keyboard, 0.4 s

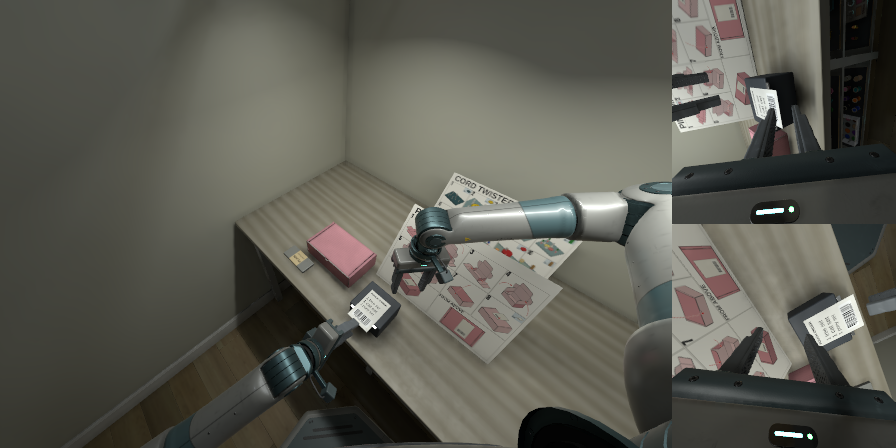R 209 649 350, 0 100 0, -100 0 -9, 70. L 42 720 259, 57 62 55, -44 79 -43, 28. Base. Camera 806, 0 73 68, 100 0 0

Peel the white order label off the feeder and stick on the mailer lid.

L> d16 w14
